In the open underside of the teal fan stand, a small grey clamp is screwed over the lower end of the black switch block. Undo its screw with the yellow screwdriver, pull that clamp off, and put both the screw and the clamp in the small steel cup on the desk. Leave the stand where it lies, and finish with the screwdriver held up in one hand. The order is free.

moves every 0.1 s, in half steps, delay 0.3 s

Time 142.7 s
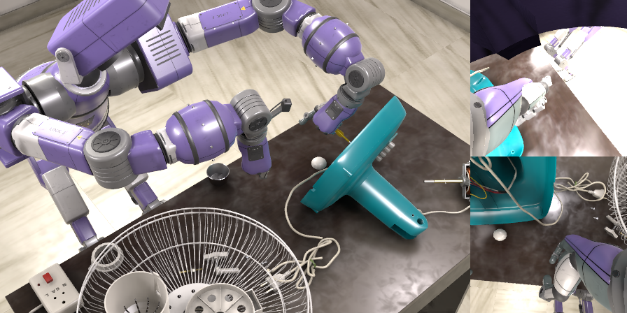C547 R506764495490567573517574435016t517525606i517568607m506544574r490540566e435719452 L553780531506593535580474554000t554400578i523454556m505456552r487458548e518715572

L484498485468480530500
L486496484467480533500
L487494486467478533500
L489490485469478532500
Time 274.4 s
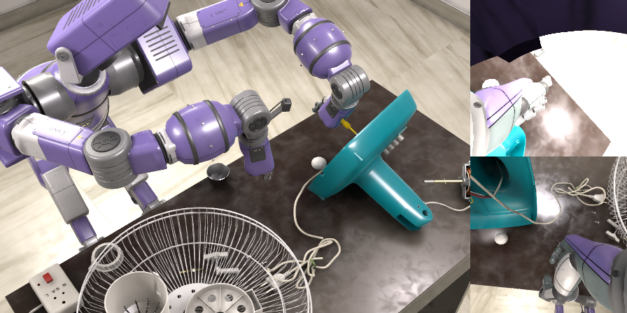C547 R508764494492569572521571433016t517525606i517568607m506544574r490540566e435719452 L564775541546569556574436519000t554400578i523454556m505456552r487458547e518710571

L480510485461478534500
L482508484459478535500
L481506482459478535500
L480502481461476536500
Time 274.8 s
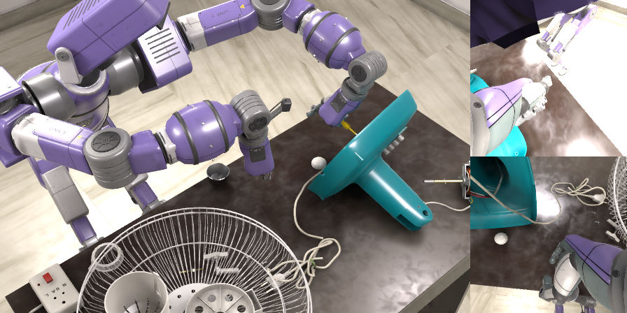C547 R508764494492569572521571433016t517525606i517568607m506544574r490540566e435719452 L559779538517591537582466546000t554400578i523454556m505456552r487458548e518715573

L480498481462476537500
L482494480460476538500
L484492479462476537500
L485488478462474537500
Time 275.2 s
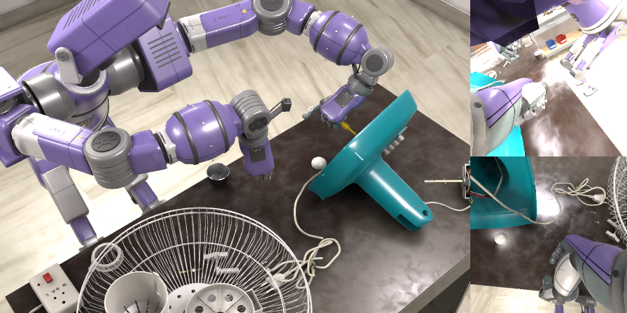C547 R508764494492569571521571433016t517525606i517568607m506544574r490540566e435719452 L553780533488599511576502564000t554400578i523454556m505456552r488458548e519720574

L485486478463474539500
L488484479465474538500
L490480478464474537500
L494478478464472537500
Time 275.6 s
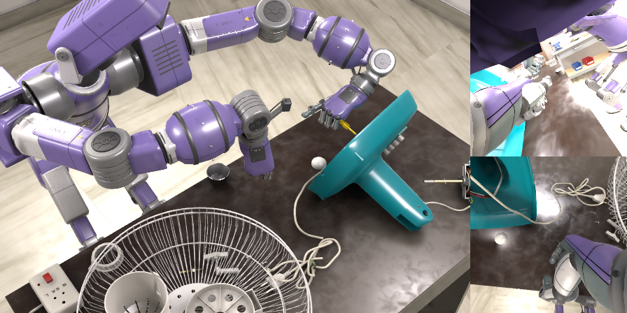C547 R508764494492569571521571433016t517525606i517568607m506544574r490540566e435719452 L549778527461590480558540571000t554400578i523454556m505456552r488458548e519726573

L495476480463472539500
L497474479465470538500
L500472480468472537500
L504474485475476531500
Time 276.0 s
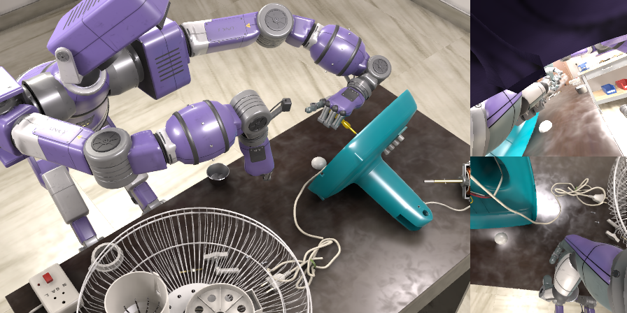C547 R508764494492569571521571433016t517525606i517568607m506544574r490540566e435719452 L546773522445568451529570565000t554400578i523454556m505456552r488458548e518731576

L504482489481482522500
L503490497490488511500
hold
hold
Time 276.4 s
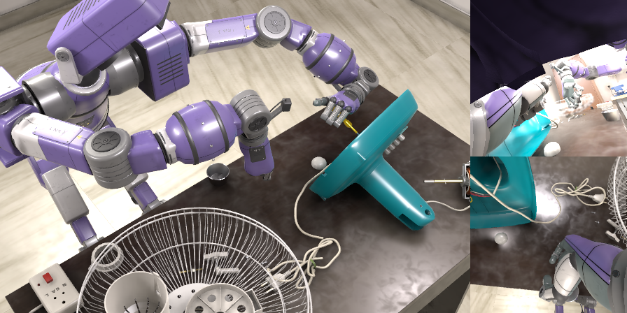C547 R508764494492569572521571433016t517525606i517568607m506544574r490540566e435719452 L546767517442541430498586552000t554400578i523454556m505456552r488458548e517734580

L500500500
hold
L498500501505504496500
L497500503509508491500
L497500503511508490500
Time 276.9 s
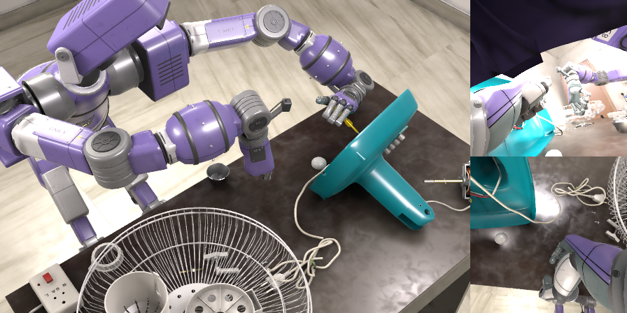C547 R508764494492569572521571433016t517525606i517568607m506544574r490540566e435719452 L546766517443537427494587549000t554400578i523454556m505456552r488458548e516734581

R501500502 L497500503511508490500
L498500505510506493500
R500500500502500499500 L496500506508506494500
R500500500 L497500508508506494500
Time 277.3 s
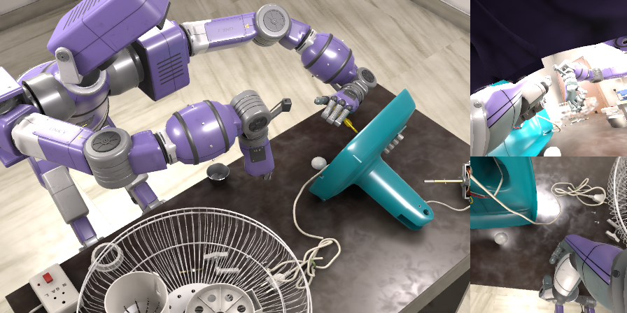C547 R508764494492569572521571433016t517525606i517568607m506544574r490540566e435719453 L546766517441544433500584555000t554400578i523454556m505456552r488458547e517732580

L497500508509508491500
L498508514515516480500
L497520521526524466500
L504532533542538443500
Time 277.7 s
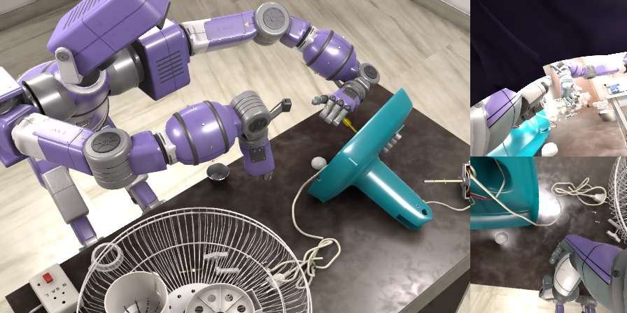C547 R508765495492569572521572434016t517525606i517568607m506544574r490540566e435719452 L545767519439552440508579561000t554400578i523454556m505456552r488458547e517731580

L511538543557552427500e502464486
R501500502 L522536547568556418500
L533530547572554414500
L540510543574550417500
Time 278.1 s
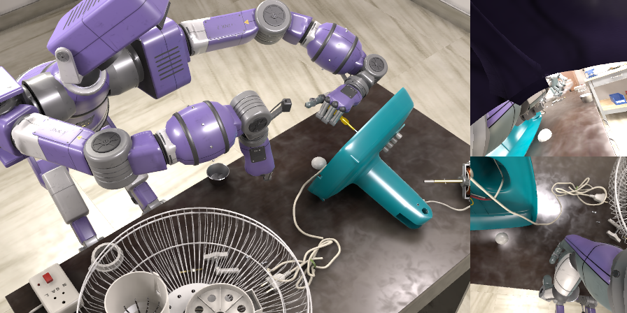C547 R508765495492569572521572434016t517525606i517568607m506544574r490540566e435720452 L545773525449580467543557570000t554400578i523454556m505456552r488458547e518726577

L544494539579550419500e496456495
R500502500501502497500 L543478531582548425500e501462482
L539470522581546427500
L537462514582548425500
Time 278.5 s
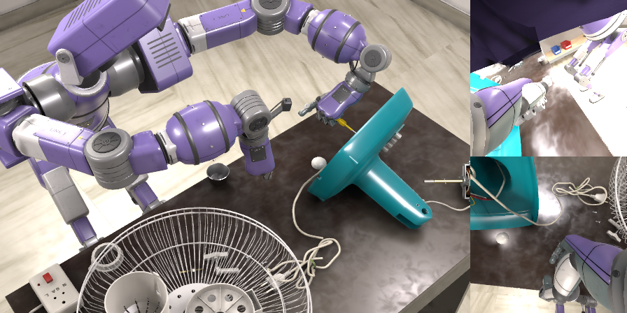C547 R508764495492569572521572434016t517525606i517568607m506544574r490540566e435720453 L554778538505596527581481555000t554400578i523454556m505456552r488458547e517717577

L534458506579548424500
L530456497578550422500
L523456487575550424500
R501500502 L516462482566544432500e502470420
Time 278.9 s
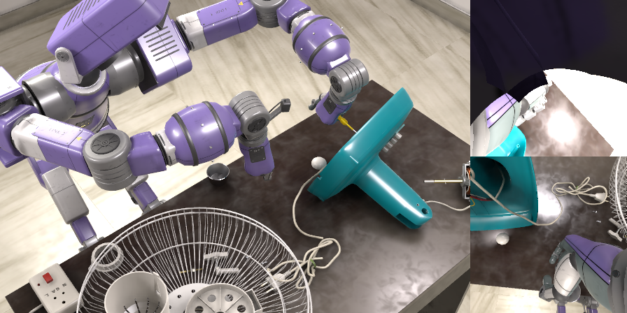C547 R509765495493569572521572434016t517525606i517568607m506544574r490540566e435720452 L567768544569540561557418489000t554400578i523454556m505456552r487458547e517708570

L507470481554536444500e501482422
L503478483541528459500
L500486487529520473500
L499494494514508487500
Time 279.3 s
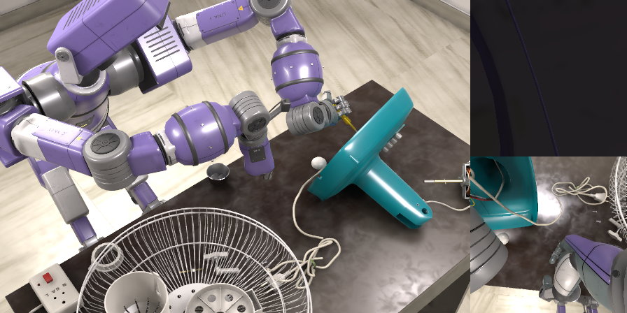C547 R509765495493569572521572434016t517525606i517568607m506544574r490540566e435720452 L571758540589480541508418443000t554400578i523454556m505456552r487458547e518702555

L499500498505502496500
hold
hold
L499500503501500497500
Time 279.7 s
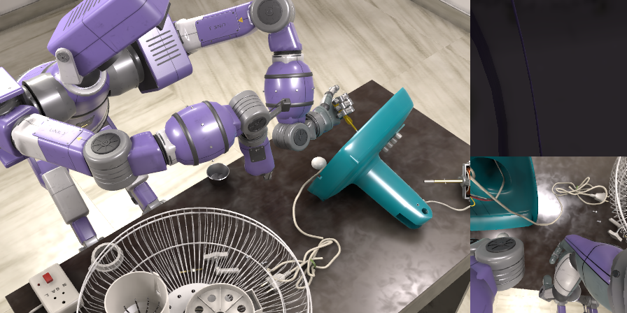C547 R509765495493569572521572434016t517525606i517568607m506544574r490540566e435720452 L571754538587458525487430429000t554400578i523454556m505456552r487458547e518703549

L497500503500502496500
L497502503502504495500
L498504505501504493500
hold
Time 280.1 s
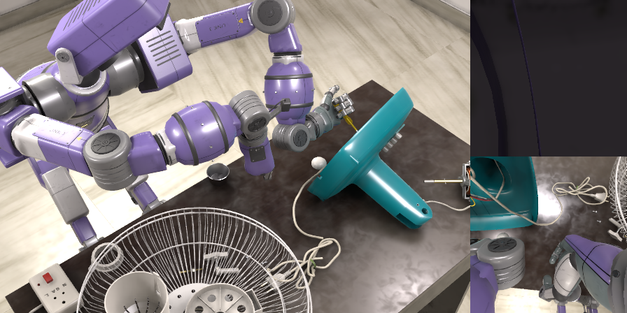C547 R509765495493569572521572434016t517525606i517568607m506544574r490540566e435720452 L571754538586456524485431429000t554400578i523454556m505456552r487458547e518703549

L501502502501500497500
L500500500
hold
hold
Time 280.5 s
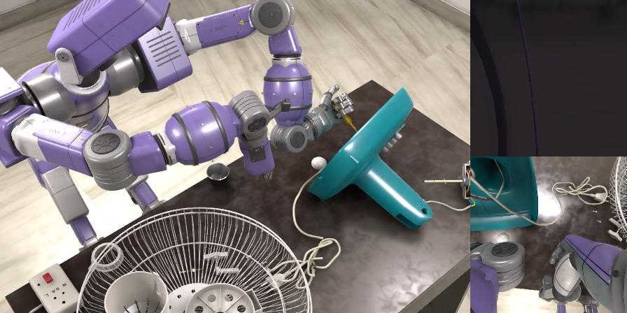C547 R509765495493569572521572434016t517525606i517568607m506544574r490540566e435720452 L571755538585453522481432429000t554400578i523454556m505456552r487458547e518704549

L500498500
L502498499
hold
L502502499498498501500
L503502501496498502500
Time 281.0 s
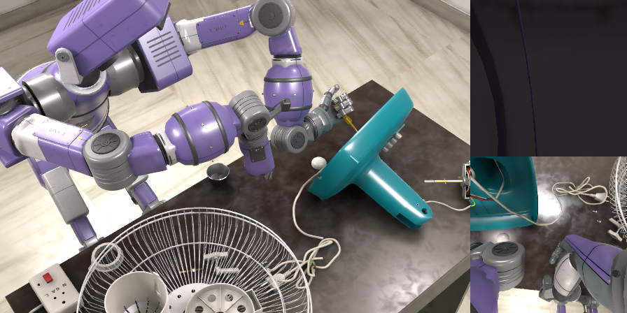C547 R509765495493569572521572434016t517525606i517568607m506544574r490540566e435720452 L571755538585453522481432429000t554400578i523454556m505456552r487458547e518704549

L503502501497498503500
L501502502495498504500
L501502502495498504500
L501504502495498504500
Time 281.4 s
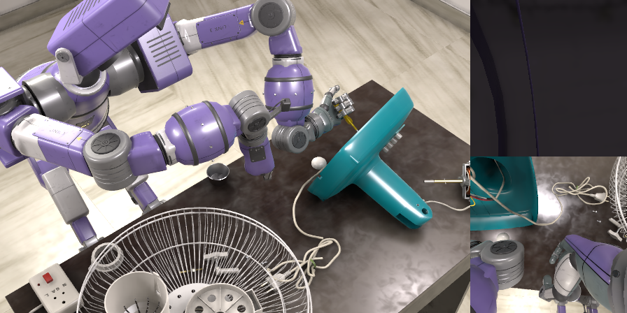C547 R509765495493569572521572434016t517525606i517568607m506544574r490540566e435720452 L572755539586454524483431430000t554400578i523454556m505456552r487458547e518704549

hold
L502502499498498501500
hold
hold
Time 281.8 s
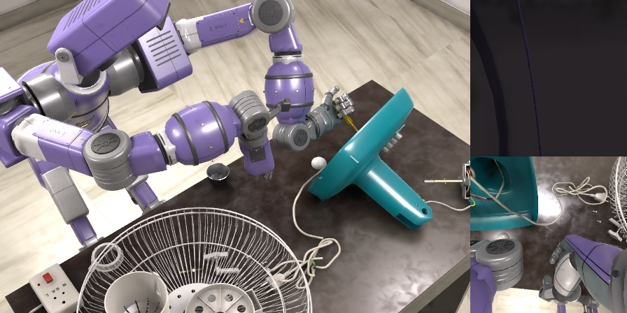C547 R509765495493569572521572434016t517525606i517568607m506544574r490540566e435720452 L572756539586457526486429432000t554400578i523454556m505456552r487458547e518704550

hold
L501502502493496510500
L500508504487490519500
L498512505479480530500
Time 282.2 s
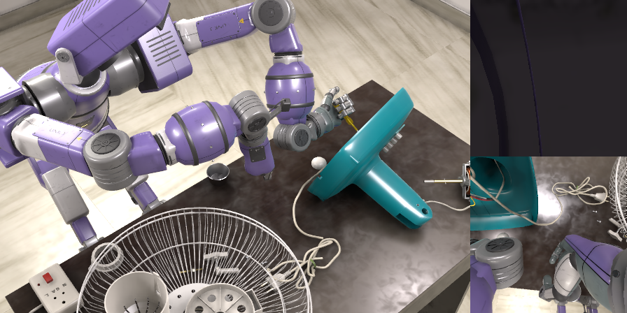C547 R509765495493569572521572434016t517525606i517568607m506544574r490540566e435720452 L572756539586458527486428432000t554400578i523454556m505456552r487458547e518704550

L497516508473474537500
L494518507468474539500
L493520508466474540500
L492522506463474539500
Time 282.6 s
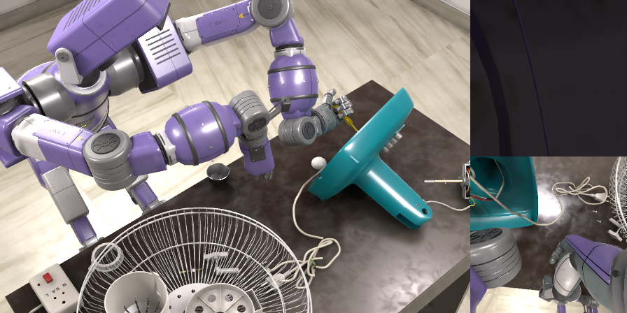C547 R509765495493569572521572434016t517525606i517568607m506544574r490540566e435720452 L571760541588484546514418445000t554400578i523454556m505456552r487458547e518703555

L492526506462474537500
L489524505460476536500
L488524503461476536500
L487522500461476536500
